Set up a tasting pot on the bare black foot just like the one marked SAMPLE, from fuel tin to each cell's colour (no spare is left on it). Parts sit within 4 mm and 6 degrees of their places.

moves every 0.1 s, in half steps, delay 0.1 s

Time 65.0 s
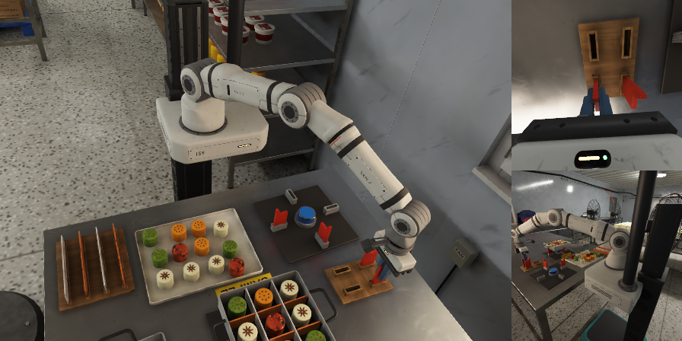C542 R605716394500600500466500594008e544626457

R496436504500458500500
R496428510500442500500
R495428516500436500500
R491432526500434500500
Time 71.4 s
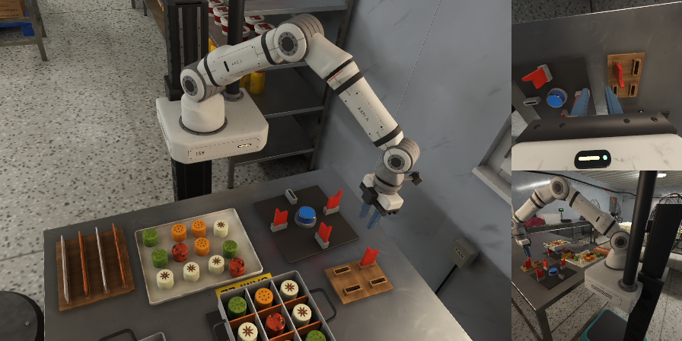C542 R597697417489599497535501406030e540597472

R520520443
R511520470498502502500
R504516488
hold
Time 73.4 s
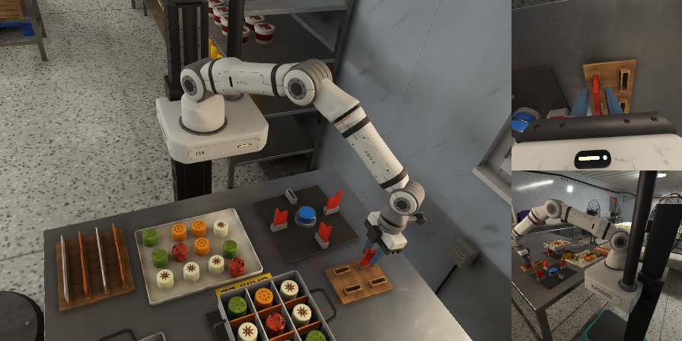C542 R601718409486599495532500405030e547616465

hold
hold
hold
hold
hold
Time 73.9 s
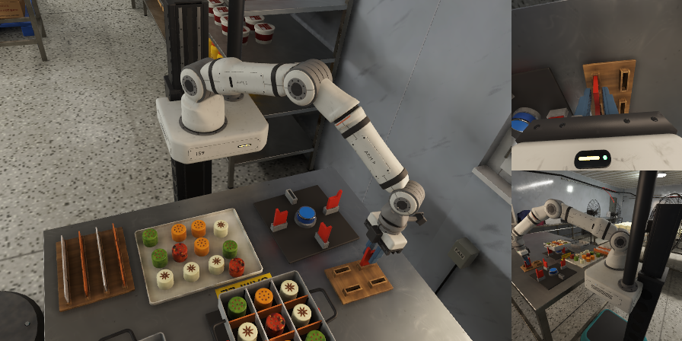C542 R601718408486599495532500405011e547616465

hold
hold
hold
R500484500
R498466504500502500500
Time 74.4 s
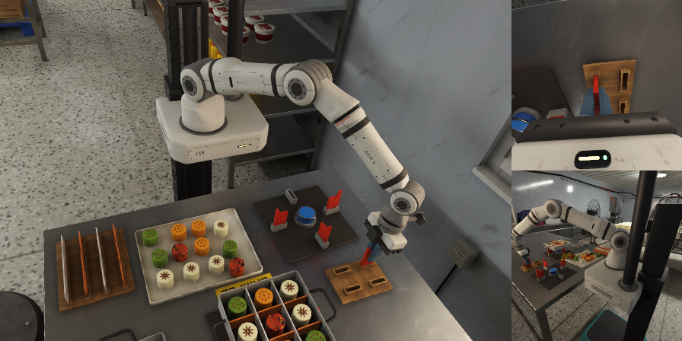C542 R601718409486599495532500405007e546615465

R489446514500516500500
R473438533500532500500
R450450560500548500500
R430468587502558500500
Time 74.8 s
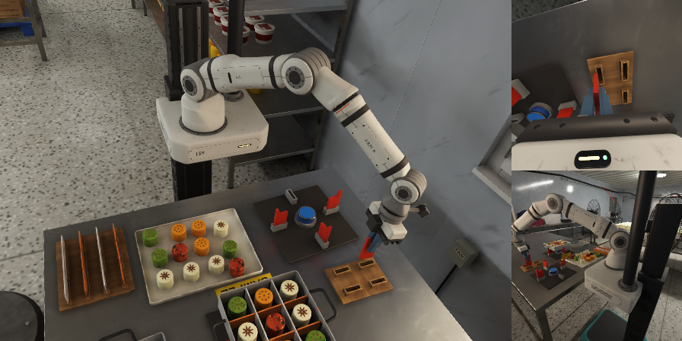C542 R597707413486599497516499401007e542602470

R420484601502562500500
R416494604502564500500
R416500604502566500500
R418498601502566500500
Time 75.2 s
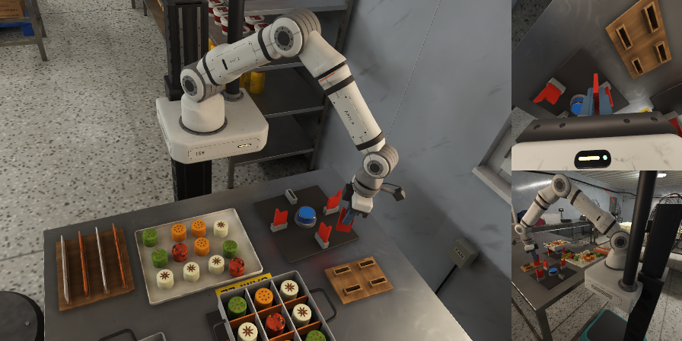C542 R580705435487599504470500405007e532584479

R418498603502564502500
R418500603502564502500
R420502599502562500500
R428504589500558500500
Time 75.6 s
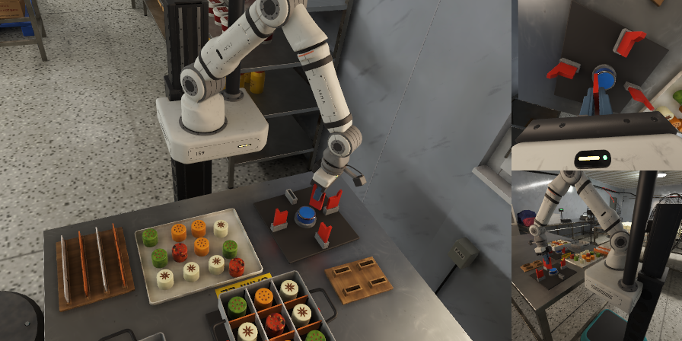C542 R563705458490599510429500430007e522572489

R443514570500546500500
R462522550502534500500
R479520525502520502500
R492514508500510502500
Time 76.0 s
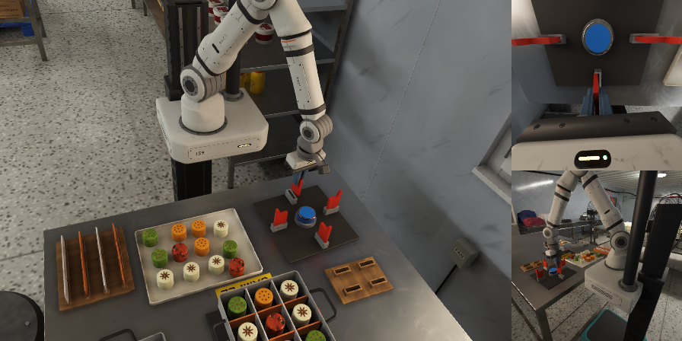C542 R552708471494599512410500456007e519569492

R498506504500504500500
hold
hold
hold
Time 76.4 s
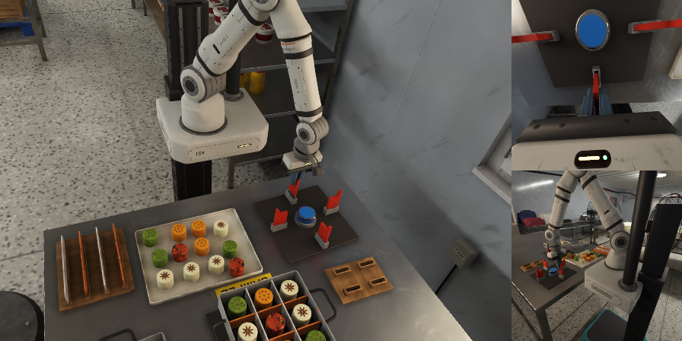C542 R551710472494599512409500458007e520569492

R500506498502500500500
R498512496
R500514496
R500514498
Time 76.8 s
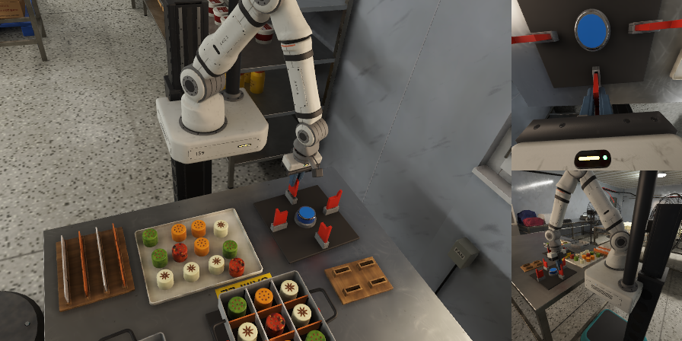C542 R551711471494599513409500458007e521571490

R500518500
R498528500
R500538500
R502500498500500500500
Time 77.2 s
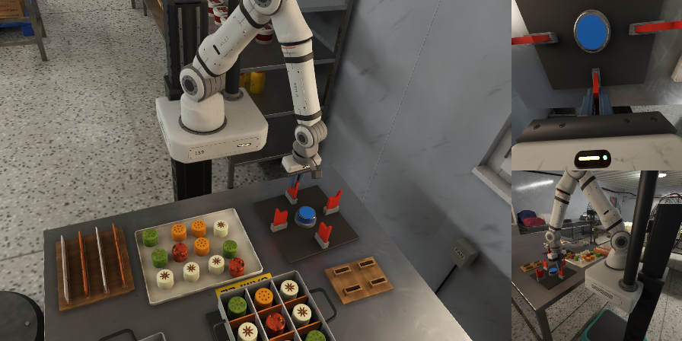C542 R551712472495599512409501458007e522571490

hold
hold
R500502500
hold
